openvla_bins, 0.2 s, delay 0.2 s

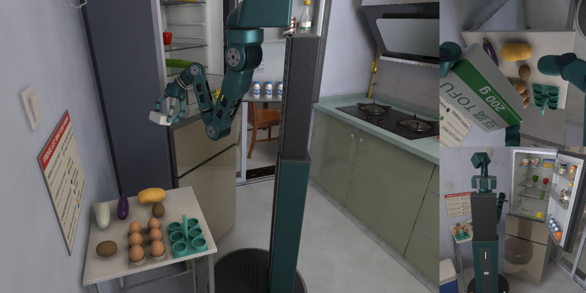R -227 -126 1238, -28 95 12, 91 30 -28, 91, tips 0 -64 152, 32 18 151, -53 30 152. Base. Camera 1529, -2 -91 -42

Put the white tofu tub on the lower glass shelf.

141 92 133 122 130 146 140 128 131 127 125 126 127 131 127 127 128 128 128
